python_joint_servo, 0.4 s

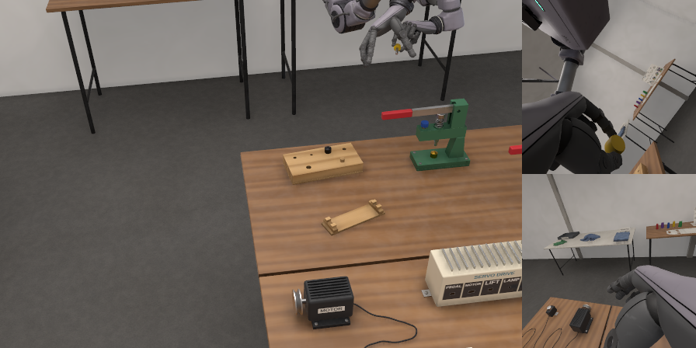R joints 60 0 81 136 103 -82, 722 -307 555, 69 -13 -71, -27 -96 -9, 96, tips 15 -12 123, 26 105 124, 5 106 125, -16 106 122, -40 102 103. L joints -26 19 134 97 -83 -93, 224 69 275, 16 -72 -67, 32 68 -66, 7, tips 15 -32 123, 22 -64 125, 5 -45 63, -12 -43 56, -28 -41 51. Torso joints 628. Base. Camera 1950 -1148 1330, -73 28 -62, 38 92 -4
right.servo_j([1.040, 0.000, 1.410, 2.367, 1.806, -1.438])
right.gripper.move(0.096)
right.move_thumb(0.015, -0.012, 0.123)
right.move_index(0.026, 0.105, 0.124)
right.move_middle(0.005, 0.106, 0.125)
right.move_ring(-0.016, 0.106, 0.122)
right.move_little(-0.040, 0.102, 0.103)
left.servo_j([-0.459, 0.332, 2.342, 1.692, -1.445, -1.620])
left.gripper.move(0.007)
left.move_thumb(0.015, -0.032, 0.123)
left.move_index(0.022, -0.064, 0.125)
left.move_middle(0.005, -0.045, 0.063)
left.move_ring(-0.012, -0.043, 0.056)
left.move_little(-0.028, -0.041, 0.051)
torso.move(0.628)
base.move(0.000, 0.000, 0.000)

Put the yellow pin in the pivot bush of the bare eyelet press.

right.servo_j([1.041, 0.000, 1.409, 2.367, 1.805, -1.438])
left.servo_j([-0.370, 0.312, 2.249, 1.678, -1.422, -1.612])
left.gripper.move(0.000)
left.move_thumb(0.024, -0.071, 0.103)
left.move_index(0.019, -0.021, 0.099)
